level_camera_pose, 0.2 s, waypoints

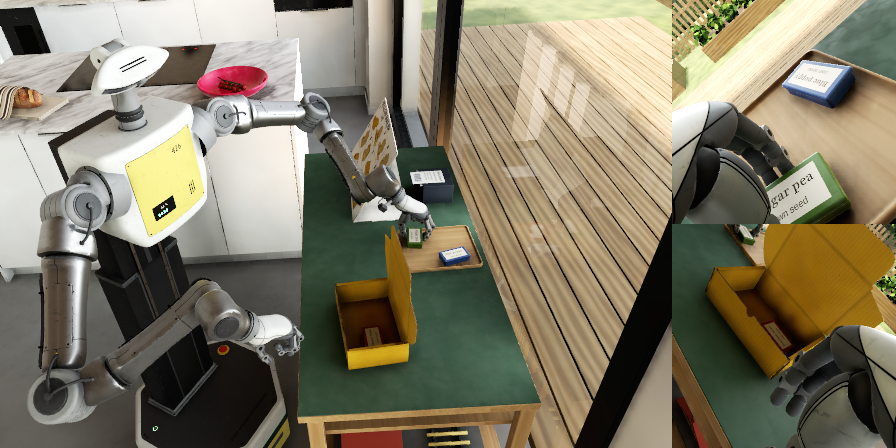R -182 978 785, 0 100 0, 86 0 52, 35, tips 14 25 134, 25 76 136, 6 76 135, -11 43 71. L 200 1120 1359, 0 100 0, -100 0 10, 44, tips 14 -20 134, 25 -80 135, 6 -80 135, -11 -44 64. Base. Camera 1967, -3 61 79, 100 5 0
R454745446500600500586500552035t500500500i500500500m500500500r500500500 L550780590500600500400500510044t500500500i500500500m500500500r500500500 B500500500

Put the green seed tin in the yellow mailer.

R454745446501600500585500552036i500501500m500500499r500500499 L550780590500600500400500510029t503466490i499517496m500517495r500499497
